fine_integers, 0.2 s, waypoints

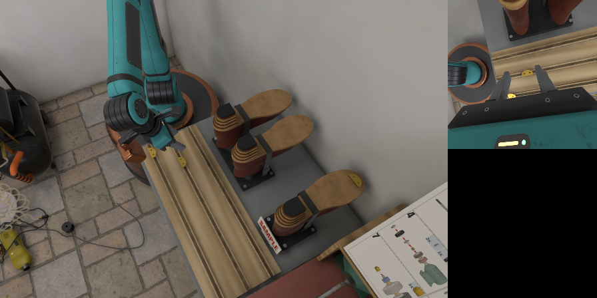R 498 -159 913, 8 45 -89, 98 -18 0, 51. Camera 982 -348 1707, -40 31 -86, 61 79 0
49825,-15935,91315,-21383,-17890,-5242,5116

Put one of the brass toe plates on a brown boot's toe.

45202,-19295,87116,-21415,-17941,-5114,5116
